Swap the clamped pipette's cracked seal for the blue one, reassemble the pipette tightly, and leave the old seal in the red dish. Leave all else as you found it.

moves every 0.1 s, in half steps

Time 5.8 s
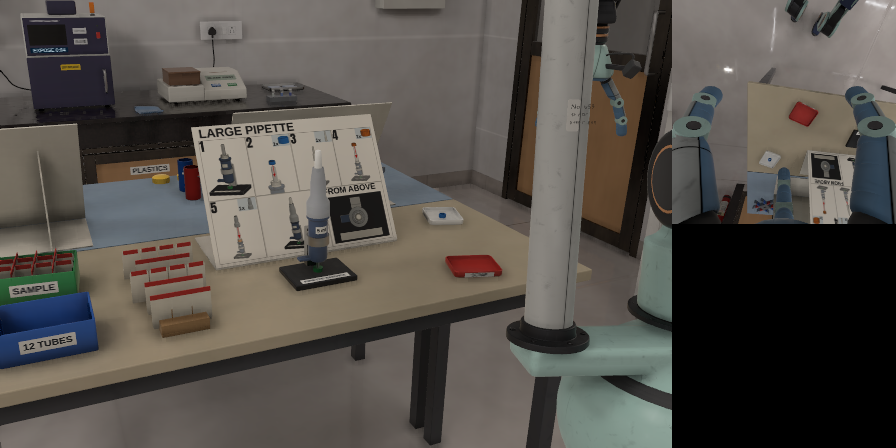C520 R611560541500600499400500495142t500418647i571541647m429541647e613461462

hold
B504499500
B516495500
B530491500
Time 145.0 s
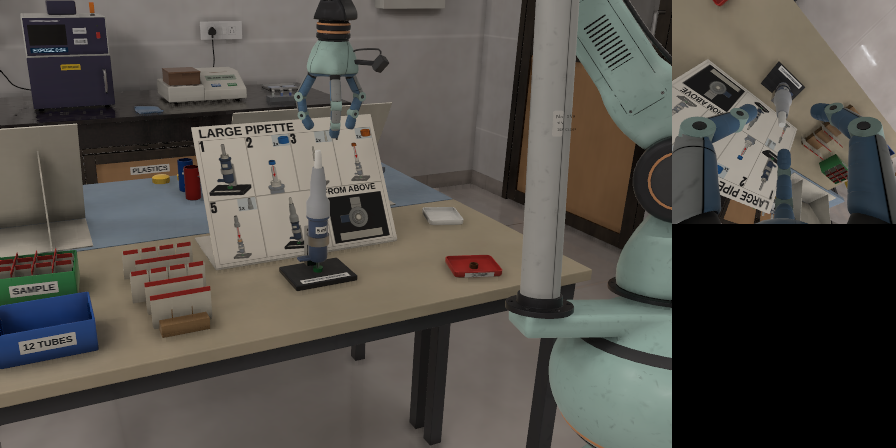C520 R503560545499600500420500439069t500457646i537521647m463521646e580487508

R584486449
R570496457
R545498470
R522500486
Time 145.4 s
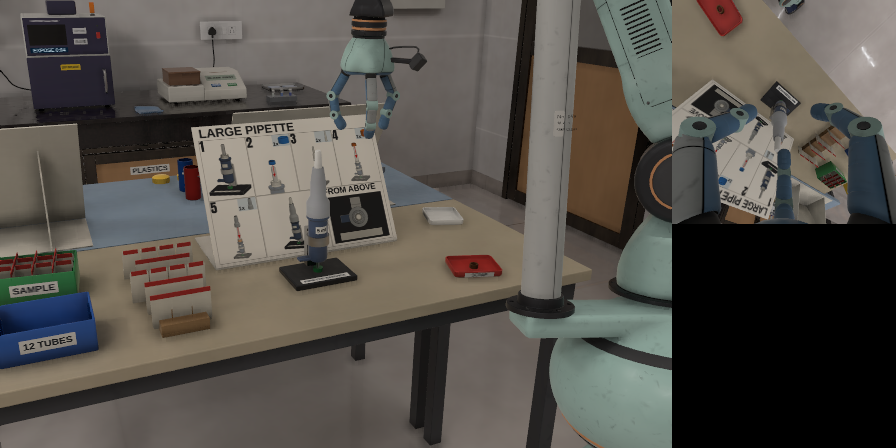C520 R516558536499600500420500440069t500457646i537521647m463521646e594477501

hold
hold
hold
hold
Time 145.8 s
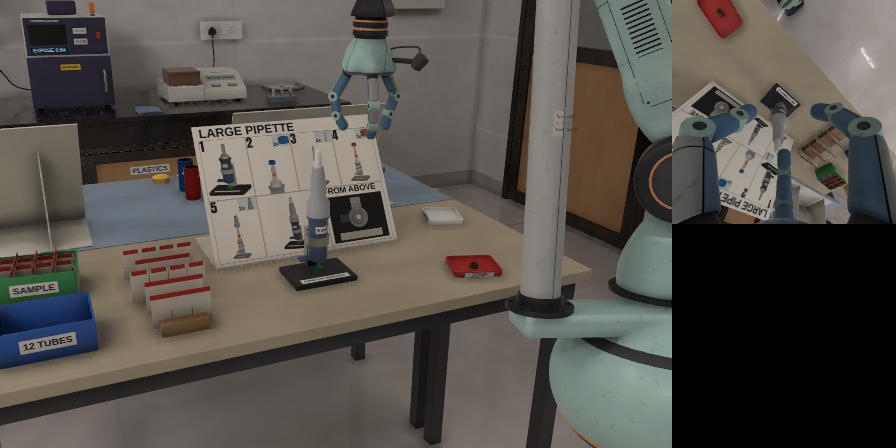C520 R517558536500600500420500440069t500457646i537521647m463521646e595477501

hold
hold
hold
hold
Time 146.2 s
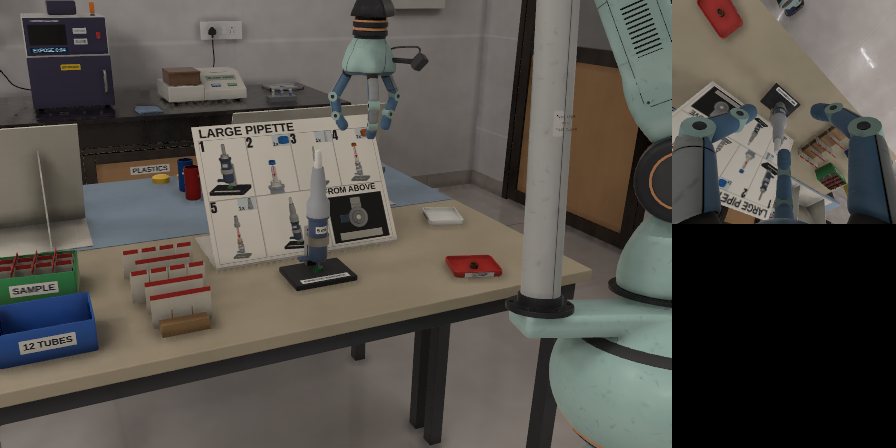C520 R517558536500600500420500440069t500457646i537521647m463521646e595477501

hold
hold
hold
hold
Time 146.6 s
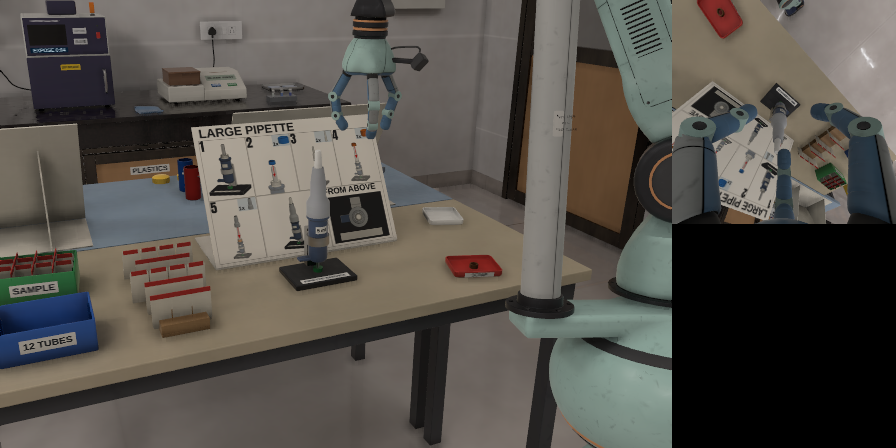C520 R517558536500600500420500440069t500457646i537521647m463521646e595477501

done
